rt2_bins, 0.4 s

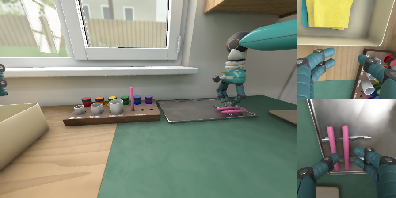R 528 -463 55, -1 -17 -99, 100 -8 0, 26, tips 0 -22 145, 12 21 147, -12 21 147. L 446 264 163, 18 -1 -98, 98 0 18, 42, tips 0 30 145, 12 -29 147, -12 -29 147. Base. Head -12 22. Camera 199 -19 233, 91 -19 -37, -21 -98 0

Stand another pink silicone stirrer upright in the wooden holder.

0 128 127 123 128 128 128 204 128 128 128 128 128 128 128 128 128 128 128 128 128 128 128 171 128 128 128 128 128 128 128 128 128 128 128 128 128 128
